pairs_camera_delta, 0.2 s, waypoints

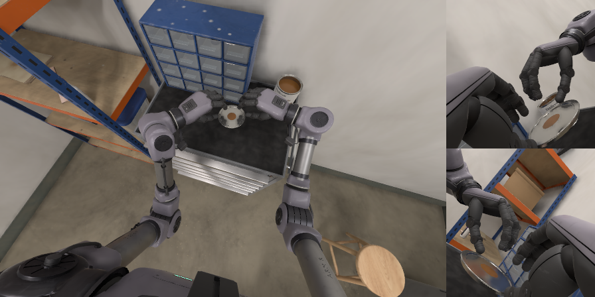R 77 -135 550, -62 -6 79, -63 -56 -53, 30, tips 15 24 124, 22 69 126, 5 69 125, -13 70 122, -33 70 110. L -14 -131 551, 58 -10 81, -60 62 51, 31, tips 15 -23 125, 22 -69 125, 5 -70 125, -13 -70 122, -33 -71 110. Base. Camera 1599, 0 -36 -93

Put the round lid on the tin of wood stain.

R: position x=-4 y=+0 z=+0 rotation rx=+0.0 ry=-0.6 rz=+0.3 grip=-15 thumb thumb_x=+6 thumb_y=+12 thumb_z=-3 index index_x=+0 index_y=+1 index_z=+0 middle middle_x=+0 middle_y=+0 middle_z=+0 ring ring_x=+0 ring_y=+1 ring_z=+0 little little_x=+0 little_y=+0 little_z=+0 | L: position x=+3 y=-1 z=+0 rotation rx=+0.0 ry=+0.7 rz=-0.2 grip=-15 thumb thumb_x=+6 thumb_y=-12 thumb_z=-2 index index_x=+0 index_y=+0 index_z=+0 middle middle_x=+0 middle_y=+0 middle_z=+0 ring ring_x=+0 ring_y=+0 ring_z=+0 little little_x=+0 little_y=+0 little_z=+0 | base forward=+35 left=-47 turn_left=+0.4
